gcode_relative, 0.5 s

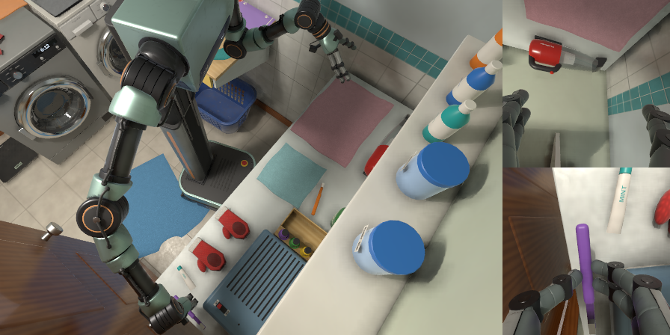R 250 -717 948, 1 -2 -100, 41 91 -1, 9, tips 0 -13 145, 12 13 146, -12 14 146. L 521 239 1218, 76 0 -64, -1 100 0, 126, tips 0 75 145, 12 -74 147, -12 -74 147. Base. Camera 433 -559 2033, -12 35 -93, 94 33 0

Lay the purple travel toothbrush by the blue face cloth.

T1 G91 G1 X7.1 Y77.2 Z5.1 A-2.4 B1.2 C0.0 S0.0
